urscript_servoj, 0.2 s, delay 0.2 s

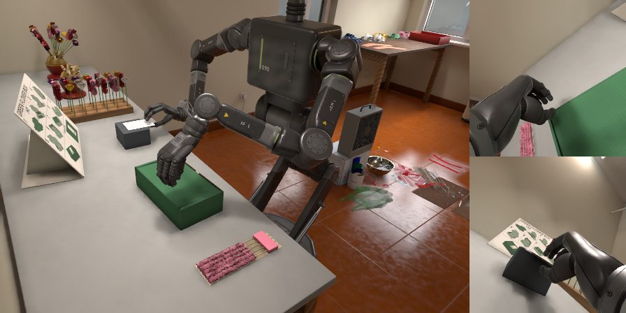R joints -20 68 -46 98 -92 -80 153, 329 -444 835, 90 -15 -41, 40 -7 91, 22, tips 15 29 124, 21 66 125, 4 67 125, -13 64 121, -28 66 109. L joints 51 19 -52 93 22 -84 47, 556 71 912, 2 0 -100, -100 5 -2, 16, tips 15 -32 125, 21 -62 125, 4 -63 126, -12 -63 121, -27 -65 109. Torso joints 325. Base. Camera 983 744 1439, -61 -62 -50, -73 68 6
servoj([-0.3489, 1.1953, -0.7946, 1.7131, -1.6062, -1.4025, 2.6626]) # right
rq_move(196) # right
set_thumb([0.015, 0.029, 0.124]) # right
set_index([0.021, 0.066, 0.125]) # right
set_middle([0.004, 0.067, 0.125]) # right
set_ring([-0.013, 0.064, 0.121]) # right
set_little([-0.028, 0.066, 0.109]) # right
servoj([0.8940, 0.3342, -0.9010, 1.6243, 0.3920, -1.4742, 0.8201]) # left
rq_move(213) # left
set_thumb([0.015, -0.032, 0.125]) # left
set_index([0.021, -0.062, 0.125]) # left
set_middle([0.004, -0.063, 0.126]) # left
set_ring([-0.012, -0.063, 0.121]) # left
set_little([-0.027, -0.065, 0.109]) # left
set_torso([0.325])
set_base([0.000, 0.000, 0.0000])

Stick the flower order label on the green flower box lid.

servoj([-0.3399, 1.1920, -0.7926, 1.7080, -1.6035, -1.3910, 2.6635]) # right
rq_move(222) # right
set_thumb([0.015, 0.034, 0.124]) # right
set_index([0.021, 0.060, 0.125]) # right
set_middle([0.004, 0.061, 0.125]) # right
set_ring([-0.013, 0.061, 0.121]) # right
set_little([-0.028, 0.063, 0.109]) # right
set_thumb([0.015, -0.031, 0.125]) # left
set_middle([0.004, -0.062, 0.126]) # left
set_little([-0.027, -0.066, 0.109]) # left
set_base([0.000, 0.000, -0.0001])
